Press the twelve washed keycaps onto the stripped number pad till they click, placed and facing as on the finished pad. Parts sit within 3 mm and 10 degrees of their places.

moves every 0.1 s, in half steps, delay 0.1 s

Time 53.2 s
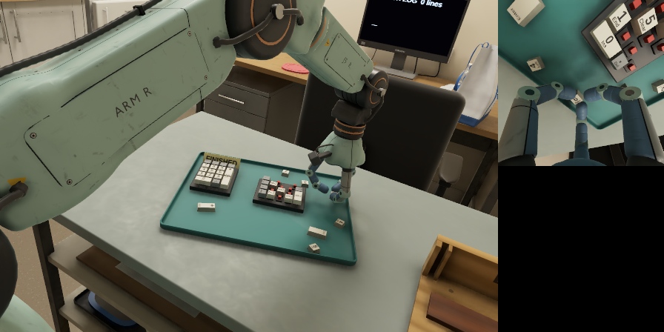C529 R560605419500600500490500600015t500483633i511507632m486509633e501512364

R443480510500590500500
R445486509501590502500
R443490510499594503500
R445496509498590501500
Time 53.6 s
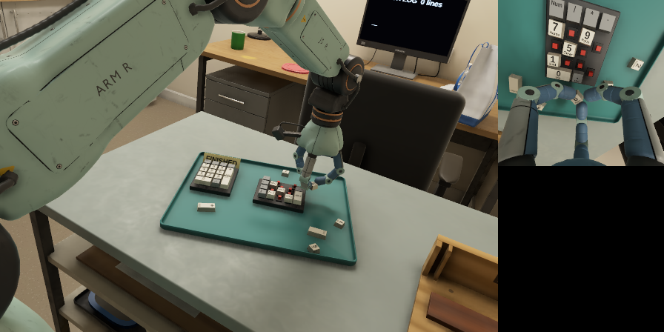C529 R548601421500600500555500584015t500483633i511507631m486509633e493503365

R446502511500586500500
R453506508500576500500
R463508505500560500500
R477506503500540500500
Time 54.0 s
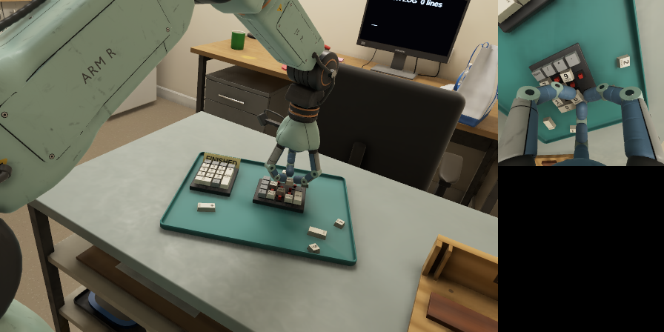C529 R537602424500600500592500538015t500483633i511507631m486509633e486499366

R490502502501520502500
R498500501
hold
hold
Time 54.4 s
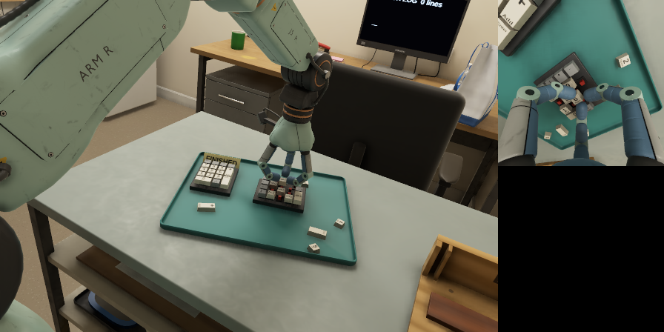C529 R535603424500600500597500525015t500483633i511507631m486509633e485498367

hold
R500506500499498498500
R499512498497498497500
R499512498
R502508499
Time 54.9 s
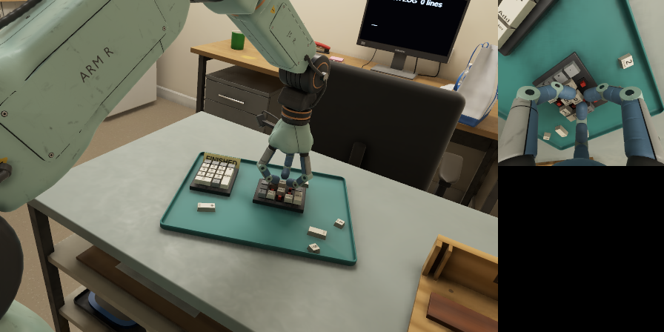C529 R535604424501600499596500526015t500483633i511507631m486509633e485499367

R502504499
hold
R500502500
hold
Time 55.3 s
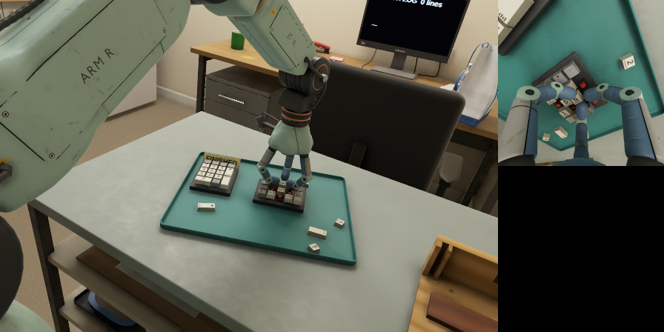C529 R535605424501600499596500526015t500483633i511507631m486509633e485499367

Rt500502499m501497499
Rt500501500m501499500
R500502500500498500500t500499500i501501500m499501500
Rt500496500i503502500m497502500
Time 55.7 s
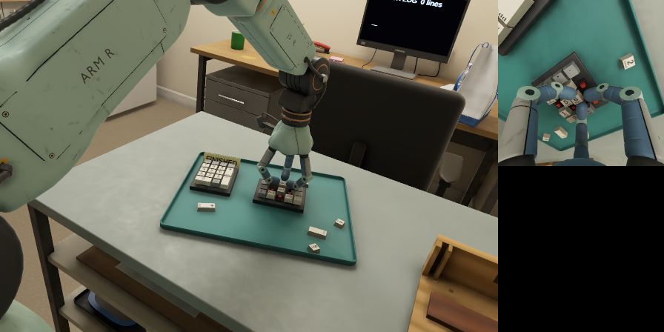C529 R535605424501600499596500526015t500483633i511507631m486509634e485499367

Rt500494500i505503500m495503499
Rt500493500i507504500m495502499
R500498500t500494501i506503501
R500490500500502500500t500495500m498500500
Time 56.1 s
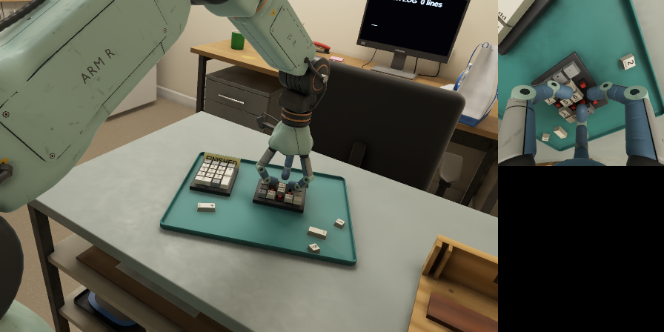C529 R535605424501600499596500527026t500478632i517510631m482512632e485500368

R501480497500504500500t500499500
R507480477497508499500t500502499
R514486452495514498500t500503500
R520492426494520496500
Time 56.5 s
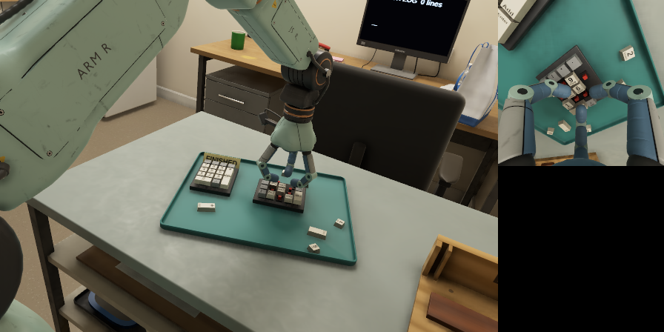C529 R536602420501600497597500523030t500476632i519511632m481512632e485497366

R526494405491526495500
R528500391491528495500
R530508390491530495500
R529516393489530494500
